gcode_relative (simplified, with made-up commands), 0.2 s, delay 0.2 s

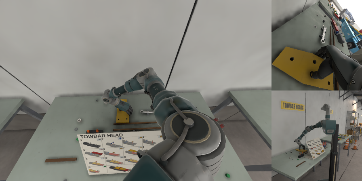R 444 -276 20, -4 5 -100, -77 -64 0, 66, tips 15 6 124, 21 87 125, 4 88 125, -12 88 122, -28 90 109. Base. Head -45 50. Camera 108 -59 752, 45 -45 -77, -71 -70 0

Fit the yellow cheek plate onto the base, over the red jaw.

G91 G1 X-0.6 Y0.3 Z-0.3 A0.0 B0.0 C0.0 S59.8
M100 (index) 0.0 -3.5 0.0
M100 (middle) 0.0 -3.4 0.0
M100 (ring) 0.0 3.2 0.0
M100 (little) 0.1 -4.8 0.2
